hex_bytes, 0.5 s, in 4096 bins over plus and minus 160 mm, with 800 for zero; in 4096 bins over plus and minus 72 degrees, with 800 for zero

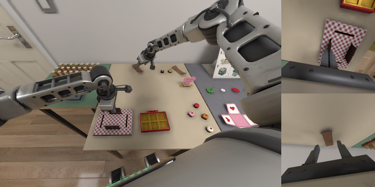R 7 391 604, -32 83 46, -83 -1 -56, 57. L -135 412 239, -3 100 0, 2 0 -100, 2. Base. Head -20 50. Camera 1266, 0 77 64, 100 0 0

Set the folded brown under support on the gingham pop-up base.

8417E38AC8108038147BA800800800800800800FFF800800800800800
